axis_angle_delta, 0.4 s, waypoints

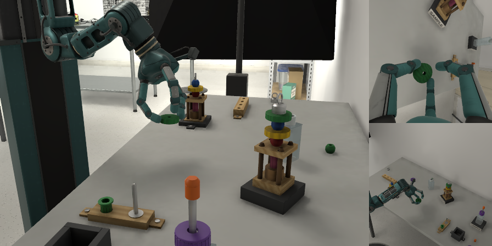R 472 76 121, 62 -17 -77, 15 -93 33, 41, tips 0 -32 152, 18 11 149, -28 16 152. Base. Camera 1097 -422 372, -72 62 -33, 66 75 -1

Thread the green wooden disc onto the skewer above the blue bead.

position: -5.6 8.2 3.2; rotation: 0.06 -0.02 1.00 6.3; gripper: 2.6; thumb: 0.0 0.8 -0.2; index: 0.0 0.0 0.0; middle: 1.0 -0.6 -0.3
